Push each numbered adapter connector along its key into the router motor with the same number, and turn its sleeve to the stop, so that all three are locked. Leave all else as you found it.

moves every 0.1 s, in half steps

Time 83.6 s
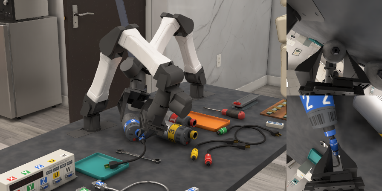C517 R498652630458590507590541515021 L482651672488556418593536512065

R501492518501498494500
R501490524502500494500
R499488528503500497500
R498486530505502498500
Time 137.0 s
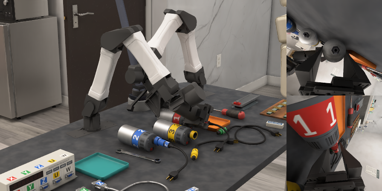C517 R555654666568554550533417545034 L514653687549556433555540574065

hold
R501480498503502493466
hold
hold
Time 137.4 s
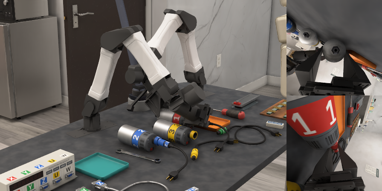C517 R556654665568554549534417544021 L514653687549556433555540574065

hold
R496488500493500501500
R489502500478500517500 L495480496
R478510495460498533500
R469514487444498545500
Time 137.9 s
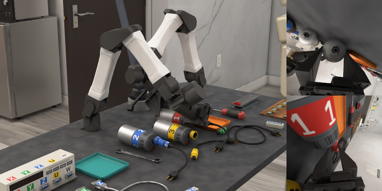C517 R556654666566558547536420548021 L514653687549556433555540574065

R462522482433498556500
R457532477430498561500
R454536476429498563500
R451534472429498563500
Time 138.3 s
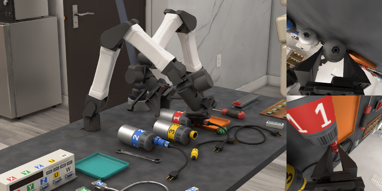C517 R555654666552580529549444567021 L514653687549556433555540574065

R449532472429500563500
R448526469431502564500
R448520469429502565500
R444514467428502567500
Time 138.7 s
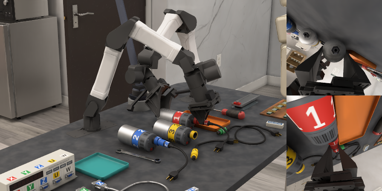C517 R554654665535594504556476580021 L514653687549556433555540574065

R442508467425502568500
R441502466423500567500
R444498467424500565500
R450492470425498564500
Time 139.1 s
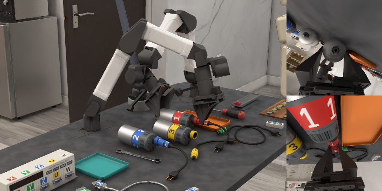C517 R554654664515596475556513582021 L514653687549556433555540574065

R463494473431498555500 L496482498495500502500
R483498478441498542500 L497488501497500501500
R506502476453500523500 L495496507502502501500
R530502471464502502500 L493508517509504499500
